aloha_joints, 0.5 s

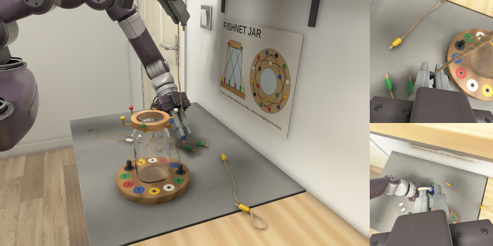R joints -2 9 -10 122 -137 -26 119, 504 -107 418, 60 32 -73, 48 -88 0, 12. L joints -12 57 18 78 -97 -41 40, 531 -62 83, 13 -69 -71, -98 -19 0, 12. Torso joints 771. Base. Camera 235 -812 487, 34 84 -42, 93 -37 0
[-0.215, 1.000, 0.309, 1.357, -1.691, -0.714, 0.702, 0.13, -0.032, 0.164, -0.183, 2.122, -2.385, -0.460, 2.081, 0.12, 0.771, 0.000, 0.000, 0.000]

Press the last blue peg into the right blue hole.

[-0.200, 1.130, 0.190, 1.209, -1.869, -0.756, 0.889, 0.00, 0.275, 0.003, -0.105, 2.373, -2.064, -0.581, 1.491, 0.00, 0.775, 0.000, 0.000, 0.000]
